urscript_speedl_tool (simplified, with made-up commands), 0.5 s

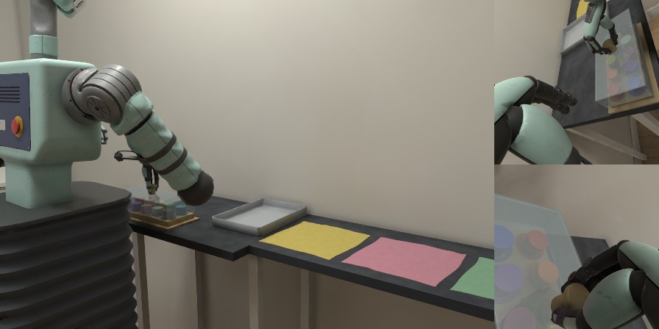R -310 334 1416, 1 100 3, 5 -3 100, 14, tips 14 24 104, 19 50 105, 3 51 105. L -541 196 1549, 0 100 0, -99 0 10, 81, tips 13 10 103, 18 -89 104, 3 -90 105. Base. Camera 429, 0 18 98, 100 2 0

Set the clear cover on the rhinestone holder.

right: speedl(in_tool([0.001, -0.001, 0.025, 0.00, 0.00, 0.00]), a=5)
right: rq_move(255)
right: set_thumb([-0.003, 0.000, 0.000])
right: set_index([-0.001, -0.003, -0.001])
right: set_middle([0.000, 0.000, 0.000])
left: speedl(in_tool([0.000, 0.000, 0.000, 0.00, 0.00, 0.00]), a=5)
left: rq_move(0)
left: set_thumb([0.000, 0.000, 0.000])
left: set_index([0.000, 0.000, 0.000])
left: set_middle([0.000, 0.000, 0.000])
set_base([0.000, 0.000, 0.000])
